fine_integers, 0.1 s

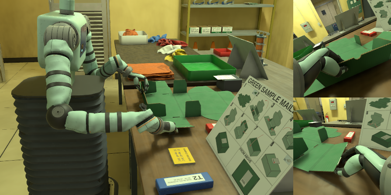R 446 -311 24, -2 71 -70, 100 3 0, 26, tips 13 20 104, 17 59 106, 4 59 106. L 376 17 83, 22 -39 -89, -97 -13 -18, 0, tips 14 -32 103, 18 -41 104, 6 -42 103. Base. Camera 298 -1347 564, 6 93 -35, 100 -7 0
44643,-31075,2418,-17231,-17838,-7180,2644,1283,2008,10435,1734,5948,10552,383,5878,10563,37626,1708,8269,21588,-19685,6635,0,1377,-3209,10284,1754,-4090,10449,613,-4219,10319,0,0,0

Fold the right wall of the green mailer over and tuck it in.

44589,-30185,4134,-17195,-17873,-7151,2645,1220,1950,10463,1777,5893,10578,383,5870,10566,37580,1592,6432,21560,-19663,6664,0,1963,-6125,8619,1523,-1926,9111,413,-3339,9797,0,0,0
